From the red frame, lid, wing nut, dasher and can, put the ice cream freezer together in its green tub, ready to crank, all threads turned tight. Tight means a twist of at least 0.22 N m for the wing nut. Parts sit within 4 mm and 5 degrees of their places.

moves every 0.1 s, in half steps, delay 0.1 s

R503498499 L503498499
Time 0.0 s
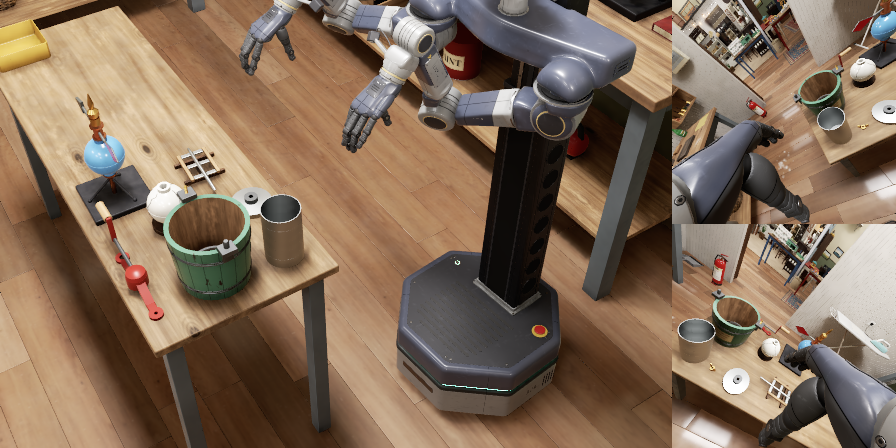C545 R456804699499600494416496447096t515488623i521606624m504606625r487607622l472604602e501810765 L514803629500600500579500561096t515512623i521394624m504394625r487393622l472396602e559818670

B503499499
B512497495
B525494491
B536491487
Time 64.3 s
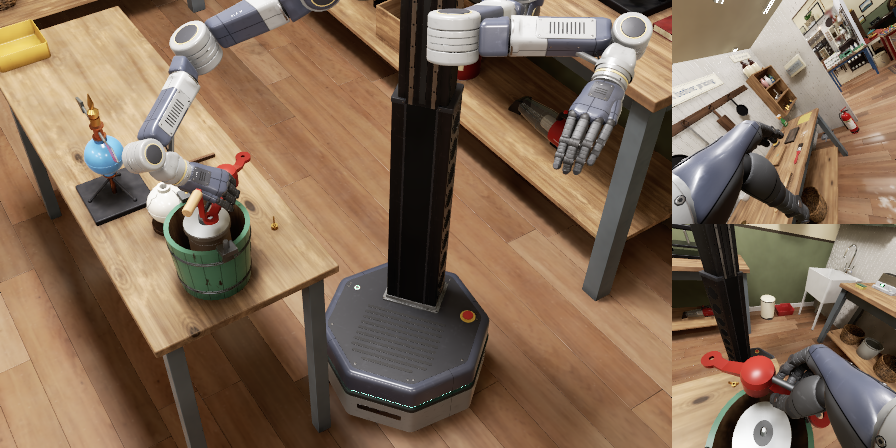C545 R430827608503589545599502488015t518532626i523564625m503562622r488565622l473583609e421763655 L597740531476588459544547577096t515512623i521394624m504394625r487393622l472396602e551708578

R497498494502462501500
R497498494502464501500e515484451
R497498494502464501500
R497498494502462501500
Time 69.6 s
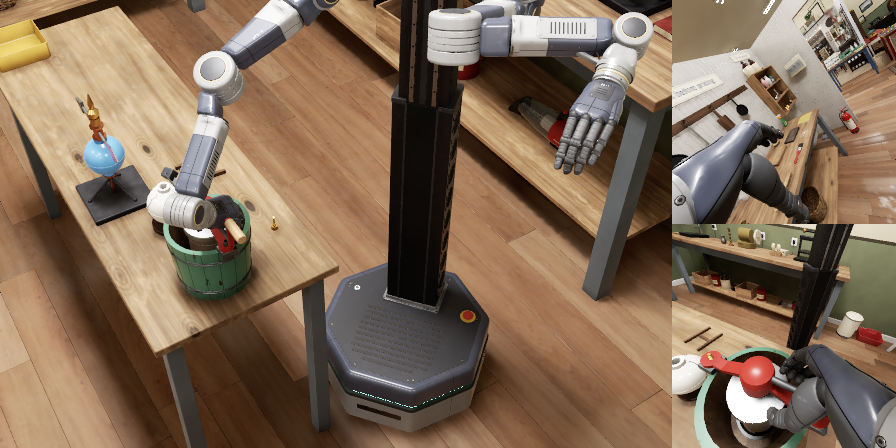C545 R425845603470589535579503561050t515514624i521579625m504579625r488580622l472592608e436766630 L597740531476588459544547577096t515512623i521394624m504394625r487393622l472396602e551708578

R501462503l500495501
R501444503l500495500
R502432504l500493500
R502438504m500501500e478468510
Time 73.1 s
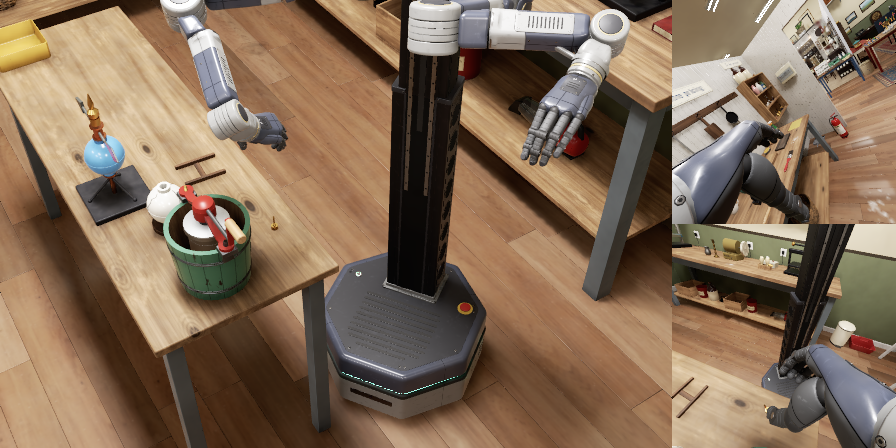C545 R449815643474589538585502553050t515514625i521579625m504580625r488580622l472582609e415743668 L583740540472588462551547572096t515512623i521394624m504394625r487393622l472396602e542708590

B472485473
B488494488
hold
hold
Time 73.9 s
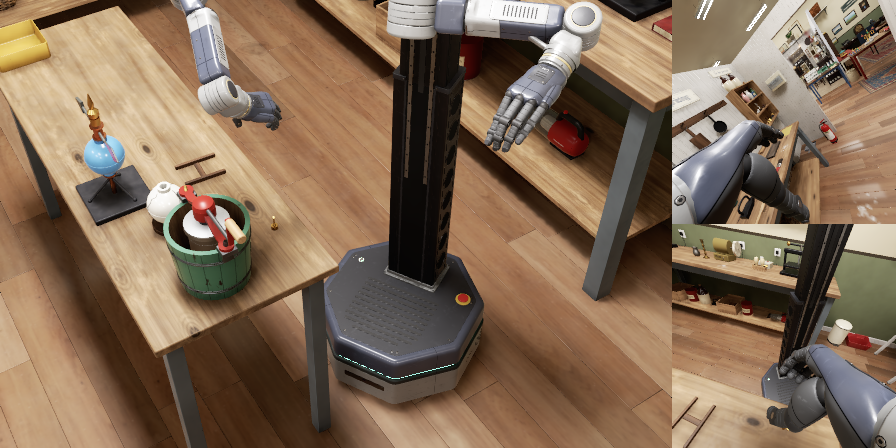C545 R446815659476589540588502548050t515514625i521579625m504580625r488580622l472582609e414743691 L573740548470588464555547569096t515512623i521394624m504394625r487393622l472396602e534709603

hold
hold
hold
L504502495
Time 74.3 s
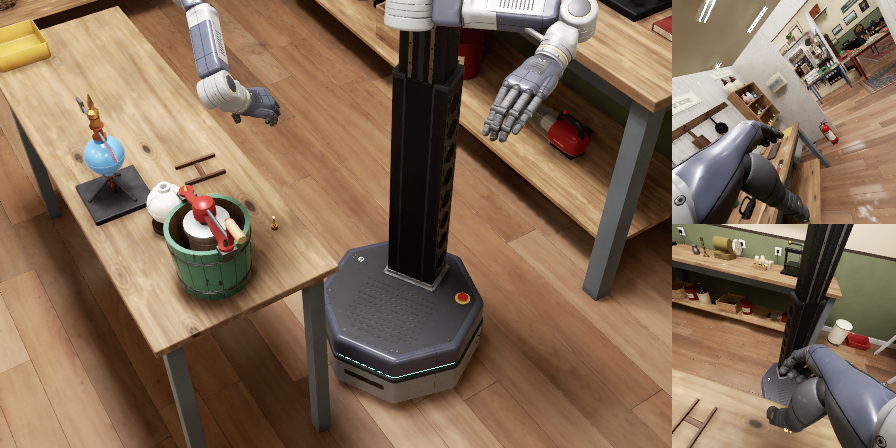C545 R445815661476589539588502548050t515514625i521579625m504580625r488580622l472582609e414743692 L572739550470588463555547569096t515512623i521394624m504394625r487393622l472396602e533709604

Rt499498500i500503501m500501501
R501498509t499490501i500511502m500507502r500489496l501495500
Rt500481500i501519500m501516501r501468480l503477494
Rt500478499i502518499m502522500r502464459l506459475
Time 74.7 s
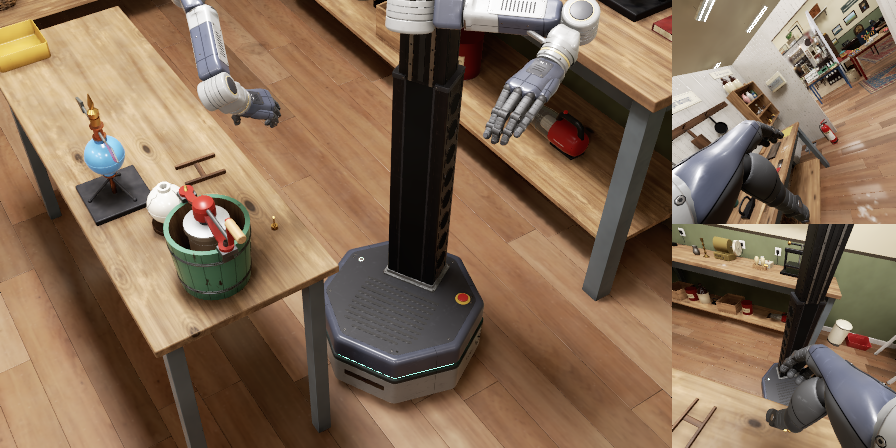C545 R446815661476589539588502548062t515508625i522587627m504584626r488572619l473579609e414743692 L572739550470588464555547569096t515512623i521394624m504394625r487393622l472396602e534708603

Rt500483498i502515498m502519499r502475451l505464456
Rl502483459
Rl501497479
Rr500501497l500501493
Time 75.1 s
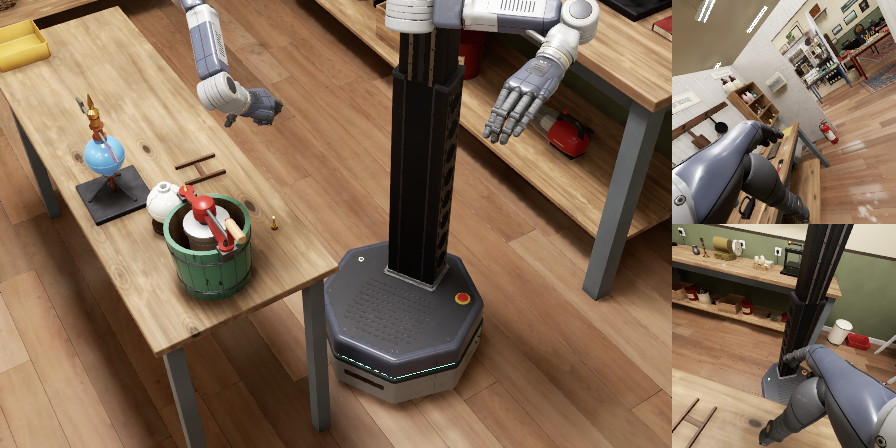C545 R445815661476589539588502548096t515489623i524604625m506606626r490540568l478538564e414743692 L572740550470588464555547569096t515512623i521394624m504394625r487393622l472396602e533708604

Rr500500499l500501497
R503502503t500508501i500497500m500497499l501501497
R505528498494508498500t500516501i500488500m500488499
R507558492490516494500t500515501
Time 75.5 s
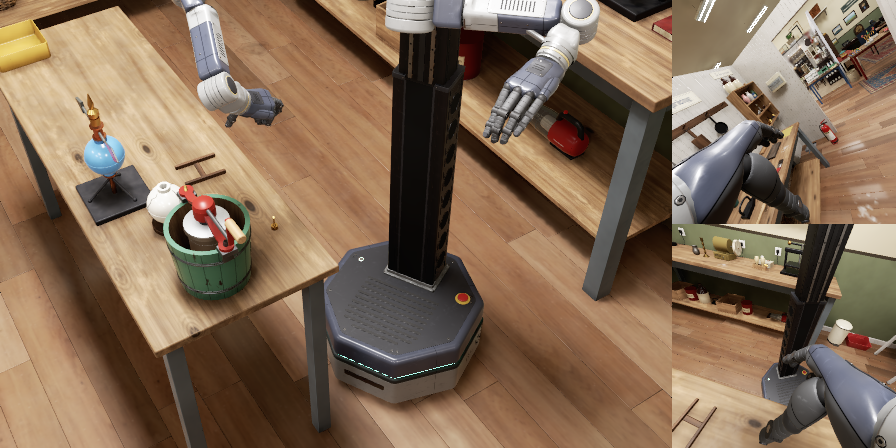C545 R446816661477589539588503547095t515493624i523601626m506604625r490540567l479539560e414743692 L572739550470588464555547569096t515512623i521394624m504394625r487393622l472396602e534708604

R508580490486520492500t500513500i500493499m500487500e505552519
R509594488481522493500t500513500i500491499m500487500e508554518
R511598487481524493500t500507500i500488500m500487500e512556520
R513598488479524492500t500507500i500488500m500488500e517562524
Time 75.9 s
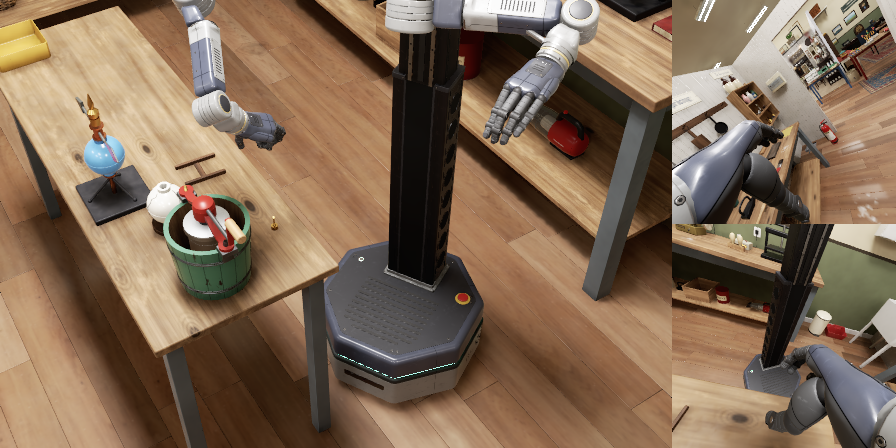C545 R448835658487594531595502532061t515511624i523587625m506586625r490540566l479539560e415753696 L572740550470588464555547569096t515512623i521394624m504394625r487393622l472396602e534709604

R513598488479524494500t500504500i500495500m500495500e520562527
R513598488480524496500i500497500m500496500e523562524
R513598488480524496500i500498500m500499500r500500499e527562523
R513598488478524496500t501512498i500492499m500493499r500501498l500500498e532562523
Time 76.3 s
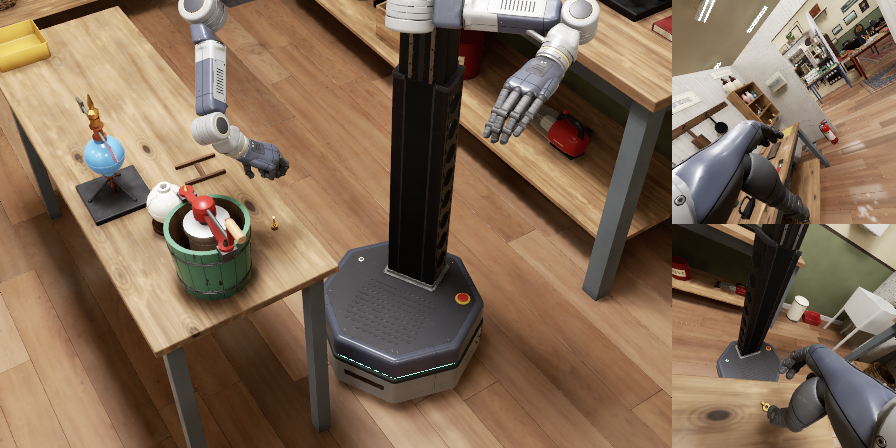C545 R451857654496598519599501514048t515516624i523579625m506578625r490540566l479539560e419767701 L572740550470588464555547569096t515512623i521394624m504394625r487393622l472396602e533708604

R513598488477524498500t500503500i500498500m500499500r500501500l500500499e536562523
R513596488478524500500t500498500i500501500r500500501l500500501e540560518
R512582492485518501500m500503501r500500501l500500501
R508564497489512500500
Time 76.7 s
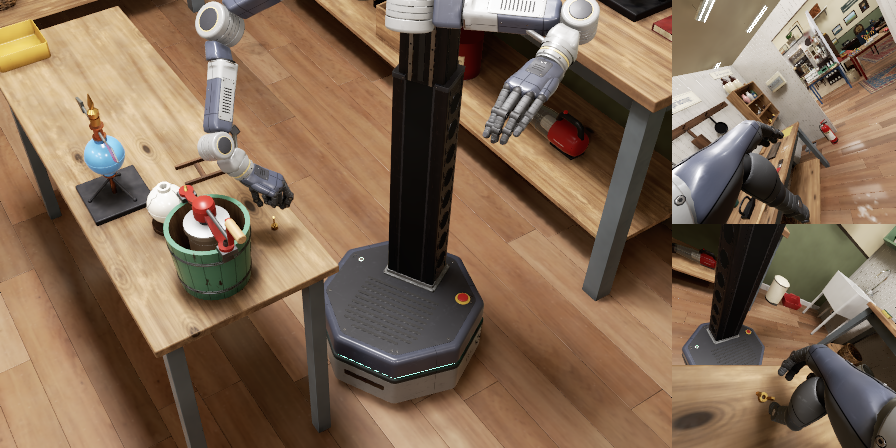C545 R453879651500600504600500496042t515518624i523576625m506576625r490540566l479539559e427780706 L572739550470588464555547569096t515512623i521394624m504394625r487393622l472396602e533708604

R505536498
R503510499497502501500
hold
R501498503
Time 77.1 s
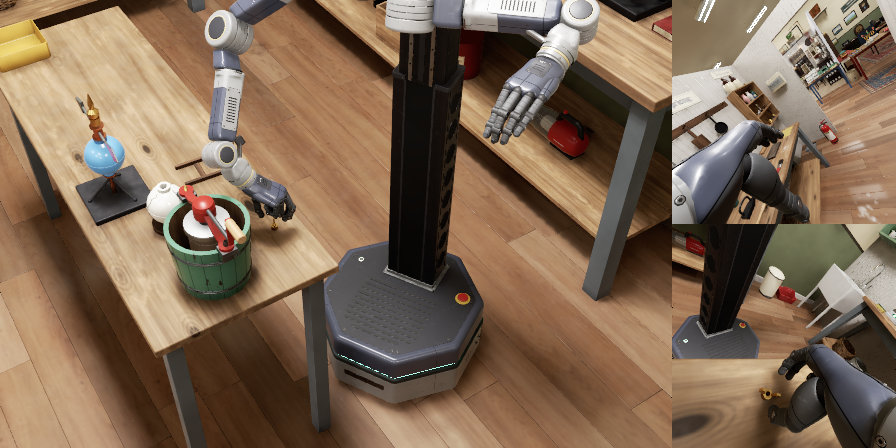C545 R454886650500600501600500492046t515516624i523577625m506577625r490540566l478539559e432786706 L572740550470588464555547569096t515512623i521394624m504394625r487393622l472396602e533708604

hold
hold
hold
R500524504t500505500i500496500m500495500
R500548506
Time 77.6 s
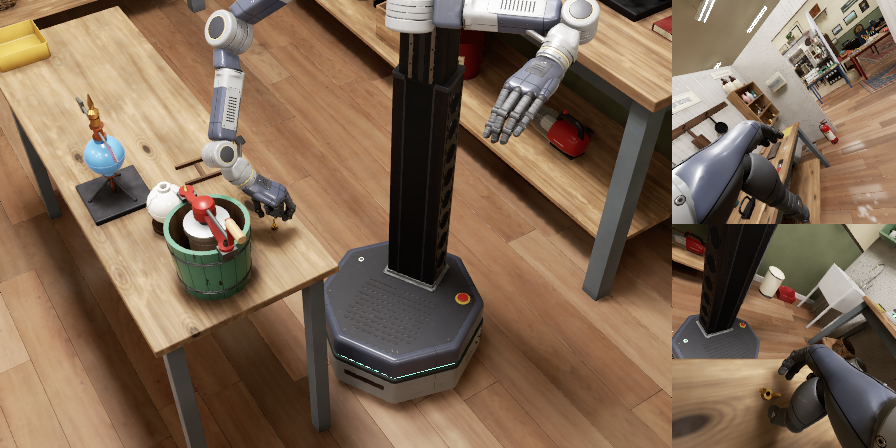C545 R454886650500600501600500492045t515516624i523577625m506577625r490540566l478539559e432786706 L572739550470588464555547569096t515512623i521394624m504394625r487393622l472396602e533708604

R500546504t500505500i500496500m500495500
R501532503t500504500i500496500m500495500
Rt500503500i500496500m500495500
R501502503t500503500i500496500m500495500
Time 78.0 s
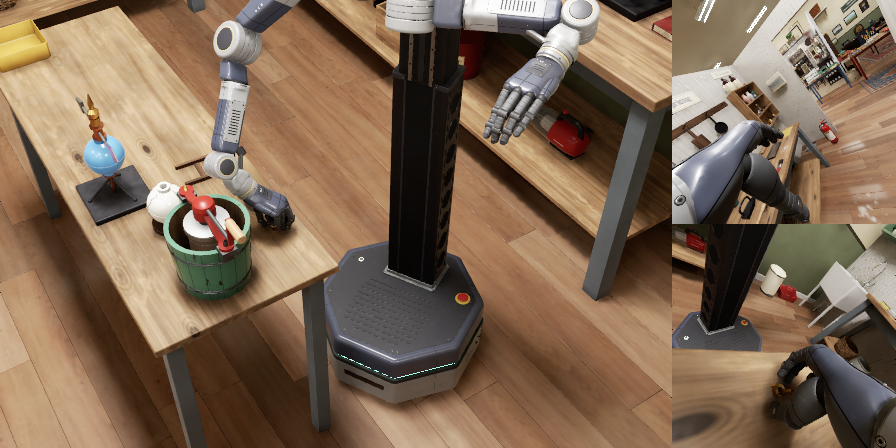C545 R454896651500600501600500492033t515522624i523571625m506570625r490540566l478539559e437790702 L572740550470588464555547569096t515512623i521394624m504394625r487393622l472396602e533708604

Rt500503500i500496500m500495500
Rt500503500i500496500m500495500
R502500501t500504500i500496500m500495500
Rt500504500i500496500m500495500
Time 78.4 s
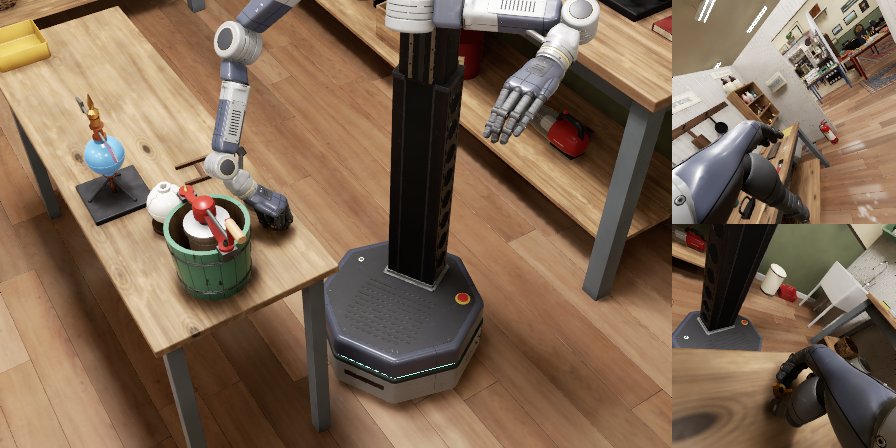C545 R454896651500600501600500492024t515526624i523566625m506564625r490540566l478539559e437791702 L572739550470588464555547569096t515512623i521394624m504394625r487393622l472396602e533708604

Rt500504500i500496500m500495500
Rt500504500i500496500m500495500
Rt500504500i500496500m500495500
Rt500501500i500496500m500497500
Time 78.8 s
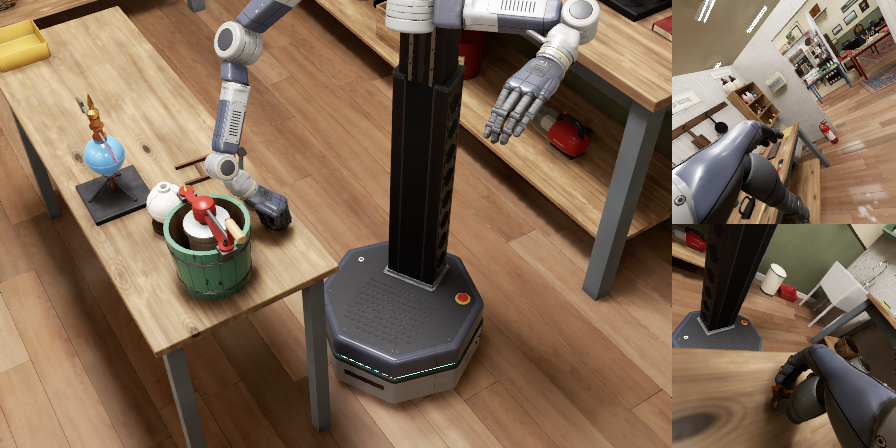C545 R454896651500600501600500492015t515530624i523561625m506558626r490540566l478539559e437791701 L572740550470588464555547569096t515512623i521394624m504394625r487393622l472396602e533708604

Rt499499500i500495500m500500499
Ri500495500m500500499
Ri500495500
Ri500495500
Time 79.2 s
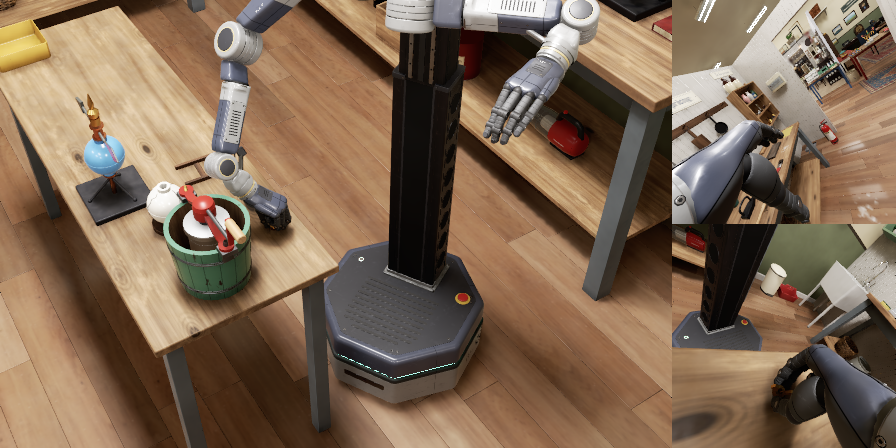C545 R454896651500600501600500492013t515529625i524556626m506558625r490540566l478539559e437791701 L572740550470588464555547569096t515512623i521394624m504394625r487393622l472396602e533708604

Rt501507499i500499499m500498499
Rt502513497i499497498m500495498r500500497l500500498
Rt502518495i498495497m499493497l501500497
Rt502515495i498493497r500500497
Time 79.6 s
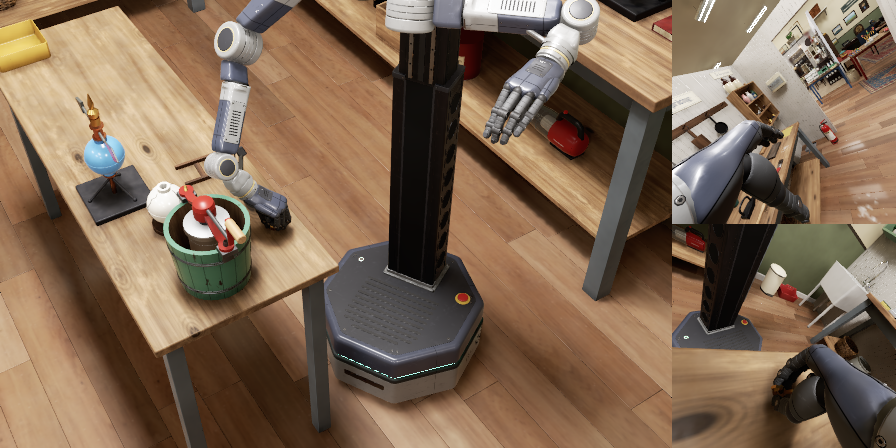C545 R454896651500600501600500492009t515532624i524555625m506557625r490540564l478539558e437791701 L572740550470588464555547569096t515512623i521394624m504394625r487393622l472396602e533708604

Ri498492497m499492497r500500497l501501497
Rr500500497
R502492501r500500497l500500498
R500462500500502500500t501514496r500500497l500500498e476480518
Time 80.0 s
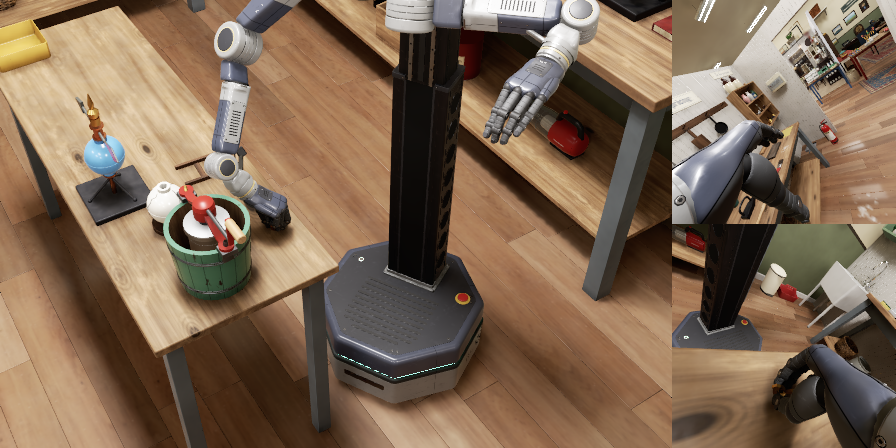C545 R454896651500600501600500492008t515532624i523555625m505556625r490540561l479540555e437791701 L572740550470588464555547569096t515512623i521394624m504394625r487393622l472396602e533708604

R500430500500504500500e460464538
R499408502500508500500t501515496i499491497r500501497l500501498e455456549
R501396503500510500500l500501498e457450550
R501392503500510500500t502517495m500492496e460448547
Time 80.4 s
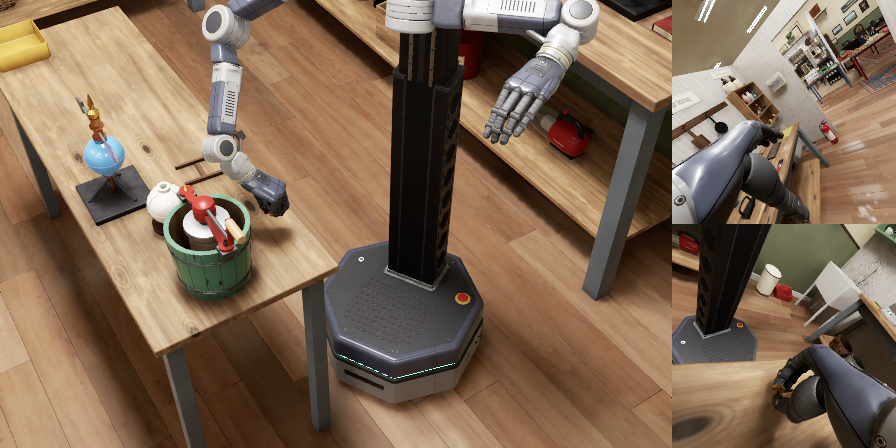C545 R454880650499600500599501487008t515532624i524555625m505556625r490541558l478540552e430784709 L572740550470588464555547569096t515512623i521394624m504394625r487393622l472396602e534708604

R500392500500510500500t502520493i497490496m500491495r500501499l500501499e467448541
R493392497501512498500m500490495e472448534
R481394493501512498500t502520493r500501499e475448527
R463406486500514500500r499501499e476452517
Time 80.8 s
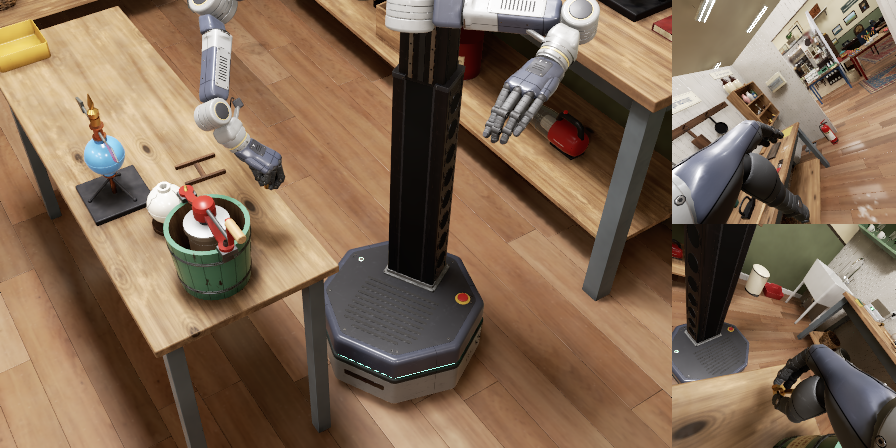C545 R451853650499600501598501478008t515532624i523555625m506556625r490542556l478542551e421769721 L572739550470588464555547569096t515512623i521394624m504394625r487393622l472396602e533708604

R444418478500514500500e481458505
R423440472498514499500e486470492
R409462469498512499500e488482476
R403482467500512500500e490490464
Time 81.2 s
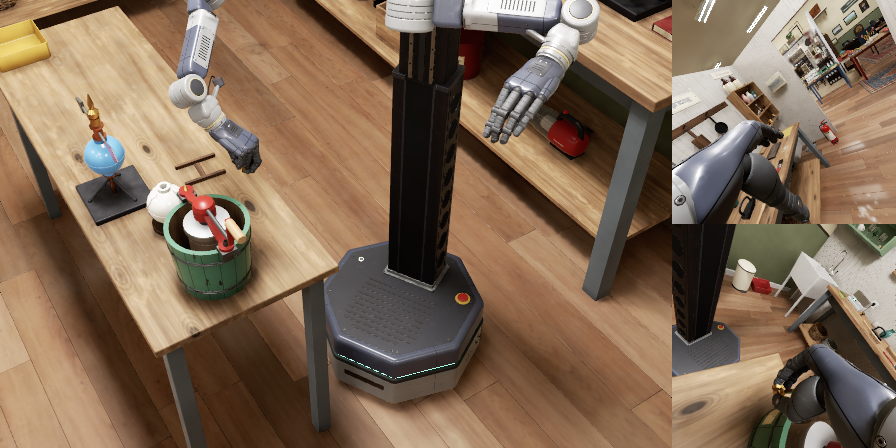C545 R438840645500600500595500469008t515532624i523555625m506556625r489542556l478542551e418763721 L572739550470588464555547569096t515512623i521394624m504394625r487393622l472396602e533708604

R402492466500512500500t502517494i498491496m500492496r500501500e493496452
R400498465500510500500t501514496i499492497m500493497e495496442
R405500468500510500500e497500435
R422506474499508502500e499500435
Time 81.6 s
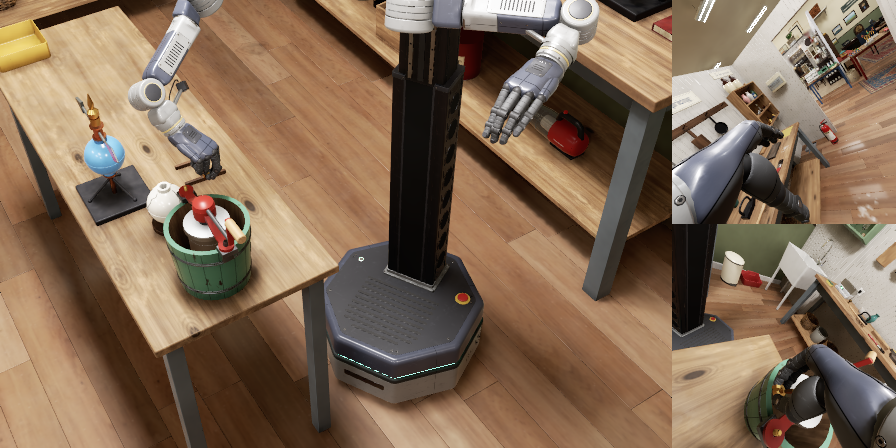C545 R416839637501600500592500461008t515532624i524554625m506556625r490543556l478542551e417761712 L572740550470588464555547569096t515512623i521394624m504394625r487393622l472396602e533708604

R444512483499506502500t502515495
R471508491t502518494i497492497m500491496
Rt502514495i498493497m500493496
Rt502514496
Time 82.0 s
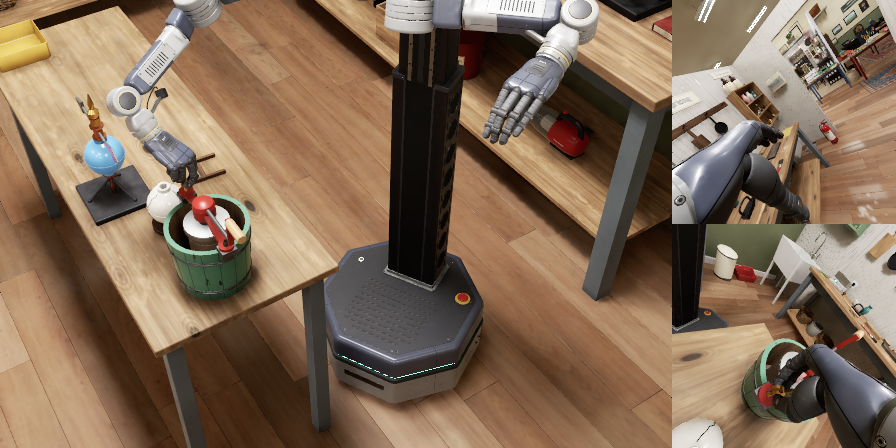C545 R405841634501600500591499458008t515532624i524555625m507556625r490543556l478542551e417762702 L572740550470588464555547569096t515512623i521394624m504394625r487393622l472396602e534708604

hold
Rm499493497
hold
hold
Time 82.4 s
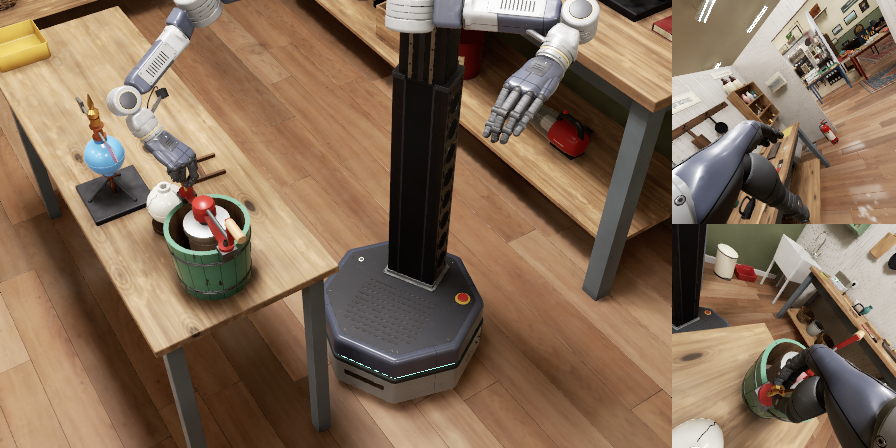C545 R405841634500600500591500458008t515532624i524554625m506556625r490543556l478542551e417762702 L572739550470588463555547569096t515512623i521394624m504394625r487393622l472396602e534708604

R503508503
R504514506
R505514504
R503510503
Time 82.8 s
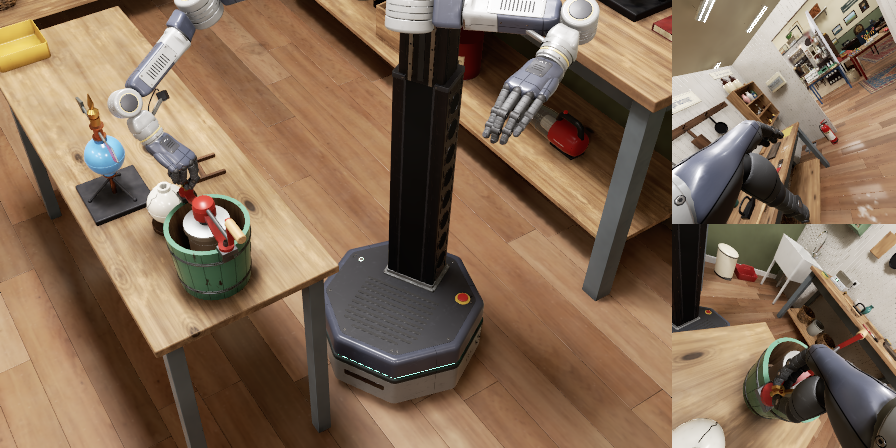C545 R405843634500600500591500458008t515532624i524554625m506556625r490543556l478542551e417763702 L572740550470588464555547569096t515512623i521394624m504394625r487393622l472396602e534708604

R504510501
R502510501
hold
Rt502516495
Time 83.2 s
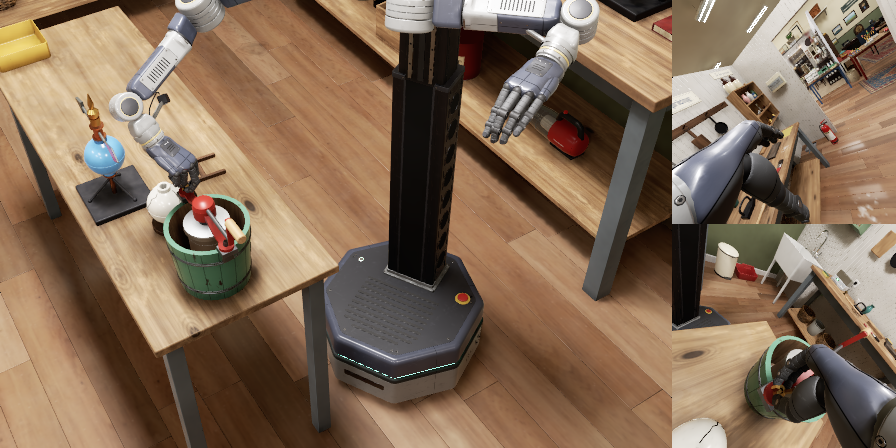C545 R405845634500600500591500458008t515532624i524554625m506556625r490543556l478542551e418764701 L572739550470588464555547569096t515512623i521394624m504394625r487393622l472396602e534708604

Rt503518494i497491497m500492496
Rt503520493i497490496m500491495
Rt503521493
Rm499490495
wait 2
R502502501502546501500
R502502501502590501500e501510601
